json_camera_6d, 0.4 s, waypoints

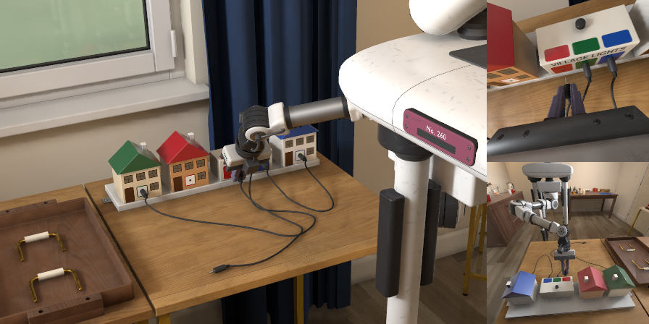R -12 33 1890, -19 54 82, 91 -21 35, 11. Base. Camera 878, -4 -91 -42
{"arm": {"position": [-0.012, 0.033, 1.890], "rotation": [-0.358, -0.817, 0.451, 0.913, -0.207, 0.350], "gripper": 0.011}, "base": [0.000, 0.000, 0.000]}

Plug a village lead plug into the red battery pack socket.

{"arm": {"position": [-0.018, 0.028, 1.897], "rotation": [-0.363, -0.816, 0.450, 0.911, -0.208, 0.357], "gripper": 0.000}, "base": [0.000, 0.000, 0.000]}
